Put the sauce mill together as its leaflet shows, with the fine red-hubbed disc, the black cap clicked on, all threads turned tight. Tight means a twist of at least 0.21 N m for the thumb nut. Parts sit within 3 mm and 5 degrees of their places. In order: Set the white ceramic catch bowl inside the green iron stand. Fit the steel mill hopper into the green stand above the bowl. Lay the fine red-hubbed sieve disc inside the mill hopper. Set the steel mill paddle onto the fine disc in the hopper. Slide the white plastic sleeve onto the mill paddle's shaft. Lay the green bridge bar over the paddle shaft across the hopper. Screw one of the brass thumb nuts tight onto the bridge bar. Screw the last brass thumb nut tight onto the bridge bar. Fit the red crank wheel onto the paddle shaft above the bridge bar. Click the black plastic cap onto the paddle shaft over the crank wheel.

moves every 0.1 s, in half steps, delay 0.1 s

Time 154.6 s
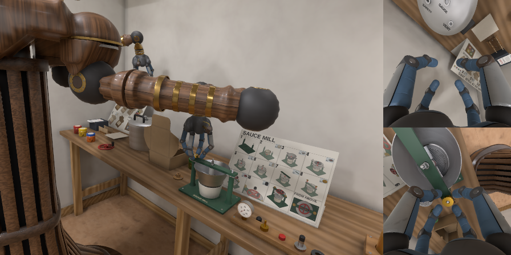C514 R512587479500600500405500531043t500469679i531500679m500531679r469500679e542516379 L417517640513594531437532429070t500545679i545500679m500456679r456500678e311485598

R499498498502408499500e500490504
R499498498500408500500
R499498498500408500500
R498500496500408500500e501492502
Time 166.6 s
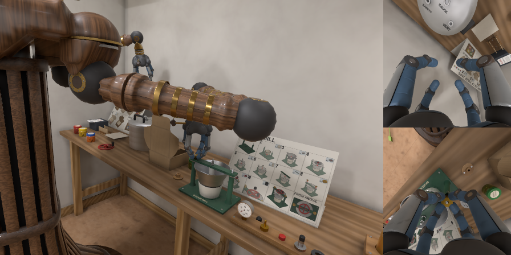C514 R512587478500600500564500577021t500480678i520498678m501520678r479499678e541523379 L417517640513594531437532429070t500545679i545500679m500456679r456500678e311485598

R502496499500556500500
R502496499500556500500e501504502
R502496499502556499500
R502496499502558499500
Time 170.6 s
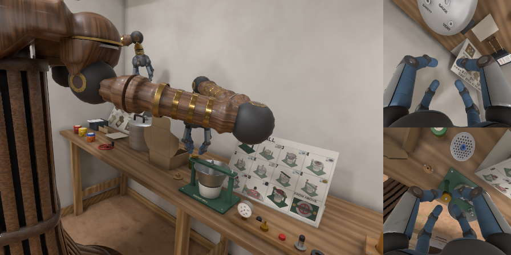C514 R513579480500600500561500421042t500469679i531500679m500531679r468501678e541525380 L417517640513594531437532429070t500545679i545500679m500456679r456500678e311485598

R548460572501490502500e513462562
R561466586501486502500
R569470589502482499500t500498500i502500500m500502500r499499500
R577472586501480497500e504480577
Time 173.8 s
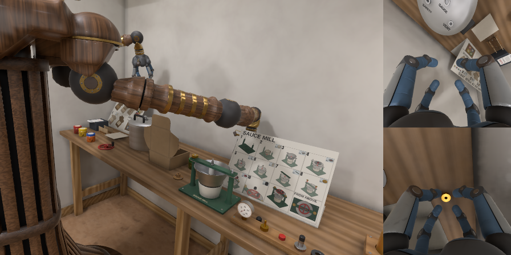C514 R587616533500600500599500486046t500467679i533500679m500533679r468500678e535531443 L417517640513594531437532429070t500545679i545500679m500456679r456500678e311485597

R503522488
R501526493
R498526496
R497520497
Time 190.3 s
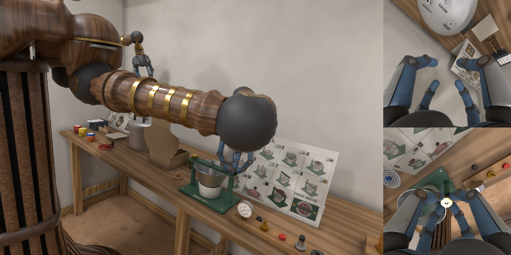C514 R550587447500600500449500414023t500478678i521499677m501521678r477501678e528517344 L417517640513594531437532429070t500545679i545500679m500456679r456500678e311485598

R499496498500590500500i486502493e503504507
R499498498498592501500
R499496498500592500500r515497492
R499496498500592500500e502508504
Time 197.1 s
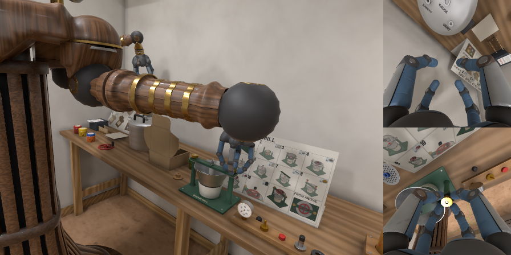C514 R550586447500600500462500407028t500476679i524500679m500524679r475499679e528513344 L417516640513594531437532429070t500545679i545500679m500456679r456500678e312485597

Rt500505499i496500499m500495499r506501498
Rt500507497i492500496m500491496r510500496
R499500498500510500500i493500496
R499498498500532500500t500507496i492500496m500491495r510500495
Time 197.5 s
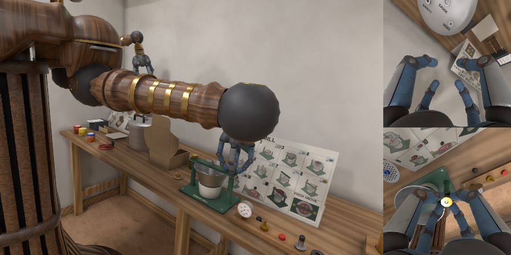C514 R550586447500600500464500407026t500476679i522500678m500522679r476500679e528513344 L417517640513594531437532429070t500545679i545500679m500456679r456500678e312486597

R499498498500554500500t500508496i491500495m499490494r512500494
R499498498500576500500t500509496i490500495m499489494r513499494e503504507
R499498498500588500500t500510495i488501494m498487493r515498493
R499498498500590500500t500511494i486501493m498485492r517498491e502502505
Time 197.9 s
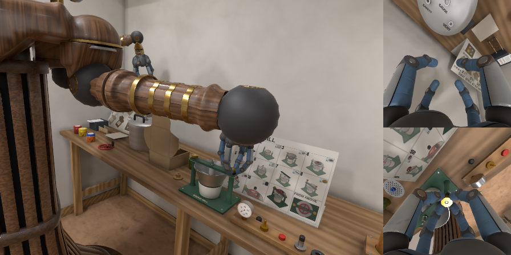C514 R550587447500600500431500428025t500477678i521500677m501522678r477501678e528514344 L417517640513594531437532429070t500545679i545500679m500456679r456500678e312485597

R501498497500592500500
R501498497500592500500e504500505
R500496496500592500500t500510495r516497491
R501496497498592501500
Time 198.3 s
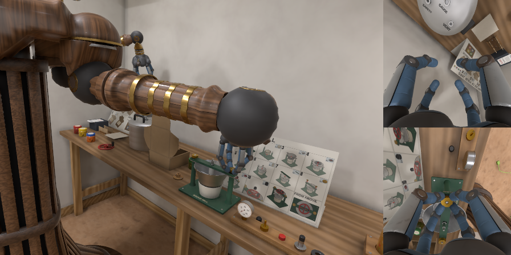C514 R549587447500600501401500490024t500478678i521500677m501522678r477501678e528515344 L417517640513594531437532429070t500545679i545500679m500456679r456500678e312486597

R501498497498592501500e502502505
R500498496500592500500
R500498496500592500500e502504504
R500496496500592500500m497484491r516496491
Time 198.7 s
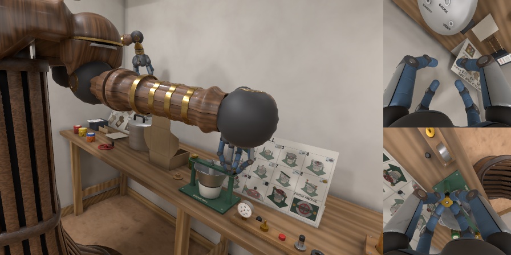C514 R549587447499600500418499557024t500479678i521501677m501522678r478501678e528516344 L417516640513594531437532429070t500545679i545500679m500456679r456500678e311485598

R501498497499592498500e503504507
R501498497500592500500
R500498496500592500500e502504505
R500498496500592500500
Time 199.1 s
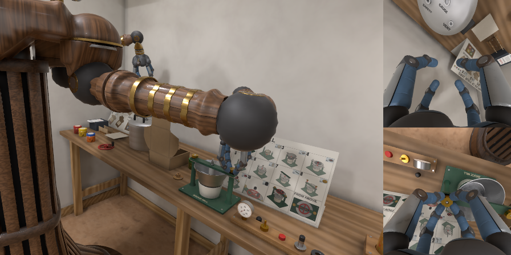C514 R549587447500600500475500597024t500478678i521500678m501522678r478501678e528518344 L417516640513594531437532429070t500545679i545500679m500456679r456500678e312485598

R500498496500590500500e502504504
R500498496500590500500
R500498496500592500500e502504505
R500498496500592500500i486502492m496484491r515496492
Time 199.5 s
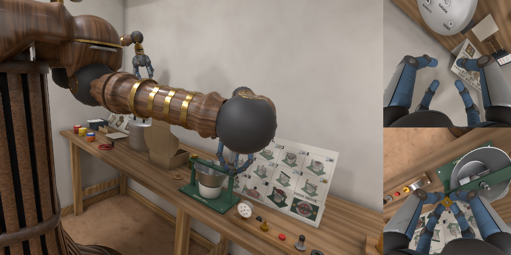C514 R549587447500600500544500590024t500478678i521500678m501522678r478501678e528519344 L417517640513594531437532429070t500545679i545500679m500456679r456500678e312486597

R500498496500592500500
R500498496500592500500e501506502
R500498496500592500500
R500498496500592500500e501506502
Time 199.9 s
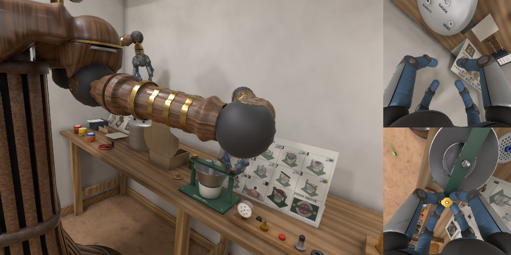C514 R550587447500600500592500540024t500478678i521501677m501522678r478501678e528521345 L417517640513594531437532429070t500545679i545500679m500456679r456500678e312486597

R499498494500592500500
R499498494500592500500
R500498496500592500500e502506504
R498498496500592500500
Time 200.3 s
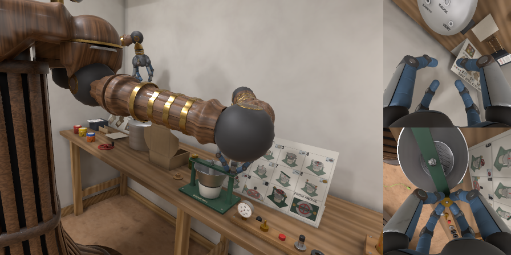C514 R550587447500600500595500470024t500478678i521500677m501521677r478500678e527523345 L417517640513594531437532429070t500545679i545500679m500456679r456500678e312486597

R498498496500590500500i486502493m496485492
R498498496500590500500e502506504
R498498496498592501500i487502494m496486493
R498498496498574501500t500505498i494501497m498493497r507498497
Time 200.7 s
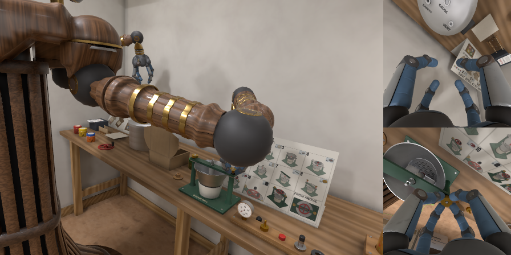C514 R550587447500600501553501415024t500478678i521500677m500521677r478500678e527525345 L417517640513594531437532429070t500545679i545500679m500456679r456500678e312486597

R498498496500546500500t500500499i501500500m501500500r500501500
Rt500499500m500501500r499500500
R498498496500494500500t500499500i502500500m500502500
R499498498500462500500t500499499i502500499m499502499r498500499e503490501
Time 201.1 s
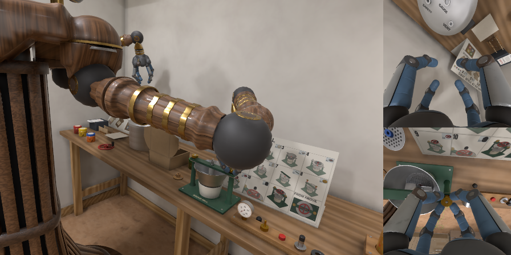C514 R550587447500600500518500402027t500476679i523500678m501522678r476500678e527526345 L417517640513594531437532429070t500545679i545500679m500456679r456500678e312486597

R499498498500430500500t500497499i503500499m500504499r497500499
R497498499500412500500t500494500i506500501m500506501r494500500
R497500499500408500500t500494500i506500501m500506501e504488505
R499500498502408499500t500497500m499505501r496500501
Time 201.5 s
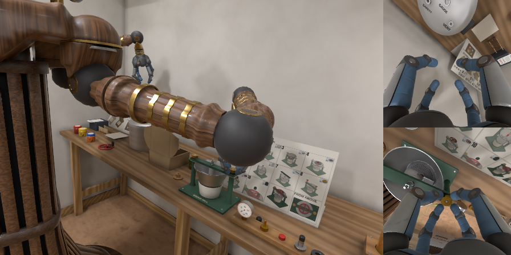C514 R550587447499600500560500420034t500472678i526500677m501526677r473500678e527525345 L417517640513594531437532429070t500545679i545500679m500456679r456500678e312486597

R499498498502408499500t500499500i503500501m499503501e502486499
R499498498500408500500
R499498498500408500500
R499500498500408500500e502494505
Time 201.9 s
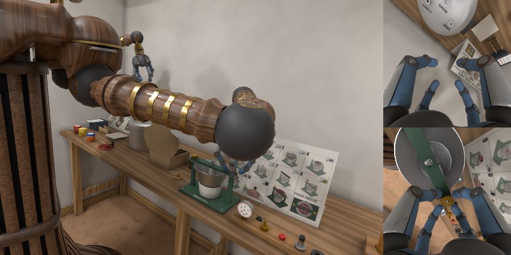C514 R550587447500600500598500479042t500469678i530500679m500531679r470500678e528522345 L417517640513594531437532429070t500545679i545500679m500456679r456500678e312486597

R499500498500408500500
R497498499500408500500e503488503
R497500499500408500500
R499498498500408500500
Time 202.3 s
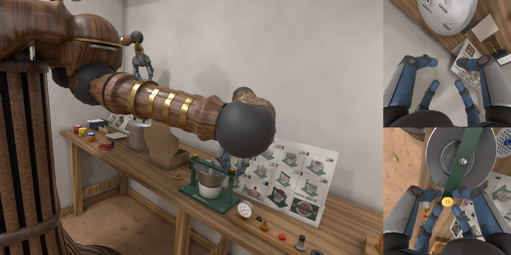C514 R550587447500600500588500548043t500468678i531500679m500531679r470500678e528520345 L417517640513594531437532429070t500545679i545500679m500456679r456500678e312485597

R499498498500408500500e503488501
R499498498502408499500
R499498498502408499500
R499500498500408500500e503490503
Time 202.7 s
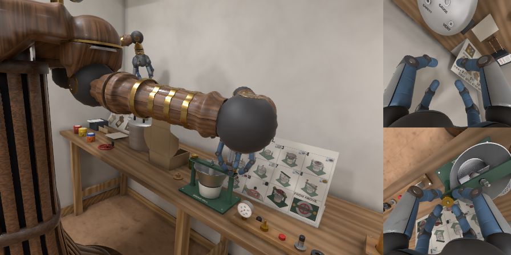C514 R550587447500600500535500594043t500468678i531500679m500531679r470500678e528518344 L417517640513594531437532429070t500545679i545500679m500456679r456500678e312486597

R499500498500408500500
R499498498500408500500
R497496499500408500500e503494507
R497498499500408500500
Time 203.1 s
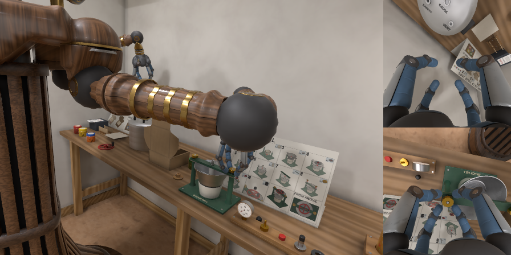C514 R550587447499600500465500594043t500468678i531500679m500531679r470500678e528517344 L417517640513594531437532429070t500545679i545500679m500456679r456500678e312486597

R499500498501408497500e502492505
R499502498501408497500
R499498498500408500500
R499498498500408500500e502494505
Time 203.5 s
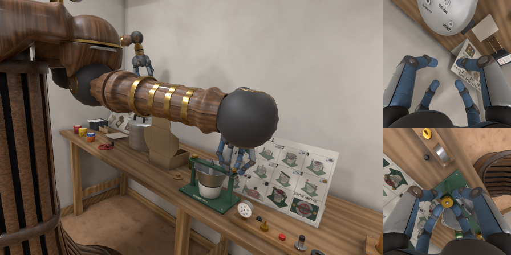C514 R550587447500600500412500548043t500468678i531500679m500531679r470500678e528516344 L417517640513594531437532429070t500545679i545500679m500456679r456500678e312486597

R499498498500408500500
R497498499500408500500
R497500499502408499500e503496501
R499498498502408499500
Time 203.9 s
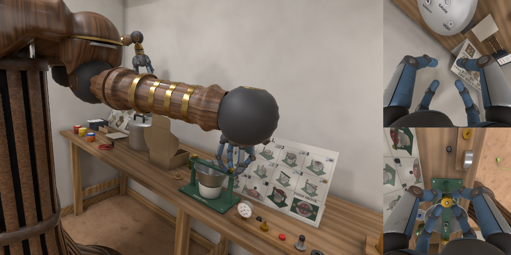C514 R550587447500600500402499479043t500468678i531500679m500531679r470500678e528515345 L417517640513594531437532429070t500545679i545500679m500456679r456500678e311485598

R498498496500408500500
R499496498500408500500t500501500i499500500m500499500r501500500e502492504
R499500498500424500500t500507500i493500500m500493500r506500500
R499500498500444500500t500511500i490500500m500490500r510500500
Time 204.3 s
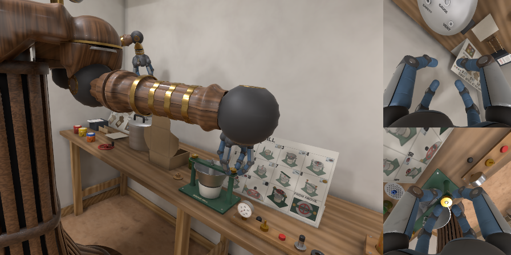C514 R550586447500600500440500420042t500469678i531500679m500531679r470500678e528513344 L417516640513594531437532429070t500545679i545500679m500456679r456500678e312485598

R497502499500468500500t500502499i495500498m500495498r504500498
Rt500506497i489500495m500489495r510500495
Rt500509494i486500492m500486492r515500492
R499498498502500499500t500509496r514500494
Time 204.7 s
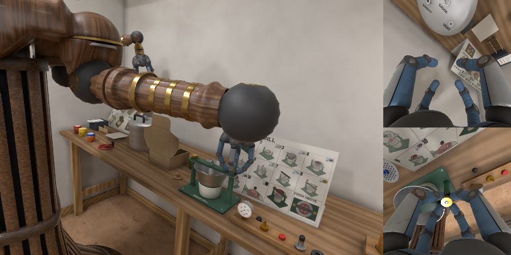C514 R550587447500600500464500407028t500475678i523500677m500522677r476500677e528513345 L417517640513594531437532429070t500545679i545500679m500456679r456500678e311485598

Rt500505498i492500496m500492496r509500496
R499496498500502500500
R499496498500518500500
R499498498500540500500m500493496
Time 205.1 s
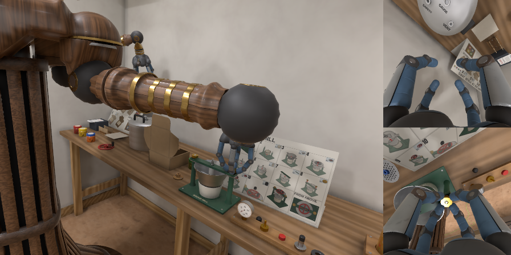C514 R550587447500600500464500407025t500476678i521500677m500521677r477500677e528513344 L417517640513594531437532429070t500545679i545500679m500456679r456500678e311485598

R499498498500564500500
R499498498500582500500t500506496i490500495m500491495r511500494e502504505
R499498498500590500500t500507496i489500494m500489494r513499493
R499498498500592500500t500508495i487500493m500487493r515499492e502504505
